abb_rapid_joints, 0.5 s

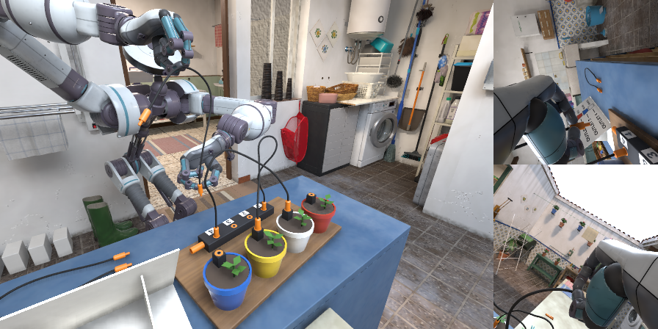R joints 40 136 11 121 53 -33 90, 737 -352 445, 64 -6 -77, 76 -7 64, 0, tips 23 48 135, 28 64 136, 9 55 79. L joints 123 16 -86 95 103 -22 -89, 741 -339 142, 63 -65 -43, 70 71 -5, 0, tips 24 -44 133, 27 -69 135, 9 -54 86. Torso joints 284. Base. Camera 1166 -744 455, -51 76 -39, 83 56 0
T_ROB_R: MoveAbsJ [39.9,135.7,10.8,120.7,53.5,-33.3,90.5], vmax, fine, tool0;
T_ROB_R: g_MoveTo 0.0;
T_ROB_R: Set_thumb [23.0,48.4,134.6];
T_ROB_R: Set_index [27.7,64.5,136.1];
T_ROB_R: Set_middle [8.9,55.5,78.7];
T_ROB_L: MoveAbsJ [123.1,15.7,-86.5,94.6,103.5,-22.1,-88.5], vmax, fine, tool0;
T_ROB_L: g_MoveTo 0.0;
T_ROB_L: Set_thumb [24.1,-43.7,132.5];
T_ROB_L: Set_index [27.3,-68.7,135.0];
T_ROB_L: Set_middle [8.8,-53.6,86.4];
Set_torso [284.4];
Set_base [0.0,0.0,0.0];

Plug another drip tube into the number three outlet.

T_ROB_R: Set_thumb [27.8,71.2,120.1];
T_ROB_R: Set_index [32.6,44.4,121.3];
T_ROB_R: Set_middle [8.9,55.1,79.0];
T_ROB_L: g_MoveTo 0.2;
T_ROB_L: Set_thumb [26.0,-52.7,128.7];
T_ROB_L: Set_index [29.4,-59.7,130.2];
T_ROB_L: Set_middle [8.8,-53.6,79.9];
Set_base [0.1,0.0,0.0];
